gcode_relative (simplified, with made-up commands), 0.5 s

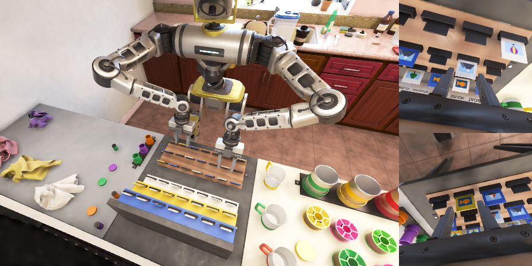R 304 -71 29, 22 -1 -98, 0 100 -1, 46. L 367 155 23, 38 0 -92, 0 100 1, 46. Base. Camera 768 196 714, -60 -23 -76, -32 95 -3

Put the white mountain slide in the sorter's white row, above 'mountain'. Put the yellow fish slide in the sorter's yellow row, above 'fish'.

T1 G91 G1 X0.0 Y0.0 Z-10.7
T2 G91 G1 X-3.4 Y0.7 Z-6.4
